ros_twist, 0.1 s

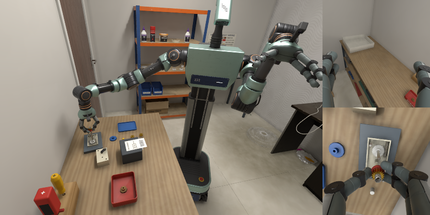R 460 -661 112, 0 0 -100, 68 -73 0, 13, tips 0 -15 145, 12 15 146, -12 15 147. L 635 117 606, 92 -24 -31, -21 -97 12, 126, tips 0 75 145, 12 -74 147, -12 -74 147. Base. Camera 1101 -140 724, -84 -14 -52, -19 98 5

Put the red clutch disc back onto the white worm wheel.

right_twist: {linear: {x: 0.039, y: 0.024, z: -0.003}, angular: {x: 0.00, y: 0.00, z: 0.00}}
right_gripper: {position: 0.000}
right_thumb: {thumb_x: 0.000, thumb_y: 0.000, thumb_z: 0.000}
right_index: {index_x: 0.000, index_y: 0.000, index_z: 0.000}
right_middle: {middle_x: 0.000, middle_y: 0.000, middle_z: 0.000}
left_twist: {linear: {x: 0.000, y: 0.000, z: 0.000}, angular: {x: 0.00, y: 0.00, z: 0.00}}
left_gripper: {position: 0.126}
left_thumb: {thumb_x: 0.000, thumb_y: 0.000, thumb_z: 0.000}
left_index: {index_x: 0.000, index_y: 0.000, index_z: 0.000}
left_middle: {middle_x: 0.000, middle_y: 0.000, middle_z: 0.000}
cmd_vel: {linear: {x: 0.000, y: 0.000}, angular: {z: 0.00}}
